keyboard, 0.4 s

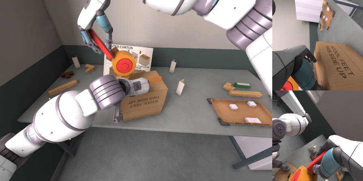R -131 173 448, 17 96 21, -94 22 -26, 16, tips 22 40 152, 30 76 155, 6 77 155. L -5 373 427, -17 64 75, -95 9 -29, 67, tips 19 1 153, 22 -118 154, 9 -54 93. Base. Head -7 43. Camera 1416, 0 68 74, 100 0 0

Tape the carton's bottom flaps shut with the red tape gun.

R> a44 f4 s12 i2 l8 x15 L> r2 w2 q1 l1 x15
